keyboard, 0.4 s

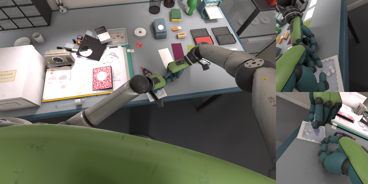R 185 694 369, -13 94 -32, -98 -16 -9, 0, tips 32 78 94, 30 111 121, 6 40 64, -10 38 59, -22 37 55. L 99 658 293, 2 100 2, -78 3 -62, 4, tips 17 -33 106, 18 -61 107, 7 -44 74, -10 -40 66, -21 -39 60. Camera 681, 0 92 40, 100 0 0

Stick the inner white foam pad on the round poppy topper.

R> a1 f1
